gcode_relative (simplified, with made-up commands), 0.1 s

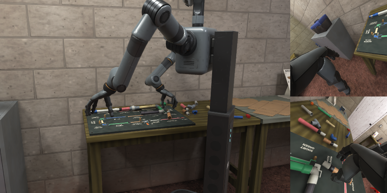R 286 -178 78, -1 0 -100, -89 -46 1, 54, tips 17 11 123, 27 82 124, 6 82 125, -13 40 66. L 386 452 181, 0 1 -100, -99 -13 0, 96, tips 17 13 122, 29 -106 123, 6 -107 125, -18 -107 121. Base. Camera -358 1385 543, 46 -86 -23, -88 -47 0

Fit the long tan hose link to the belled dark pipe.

T1 G91 G1 X-0.7 Y0.3 Z-8.8 A0.2 B-0.2 C-0.3 S44.0
